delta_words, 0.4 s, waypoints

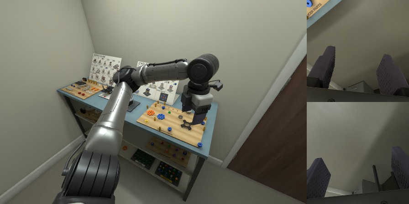R 261 288 -490, 0 100 0, 10 0 -99, 94. L 144 290 335, 0 100 -1, 28 -1 -96, 65. Base. Head 84 35. Camera 580, 0 57 82, 100 0 0

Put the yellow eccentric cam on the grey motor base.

R right 0 tipaway 0 L left 72 down 74 away 95 ccw 17 close 39 B500500500
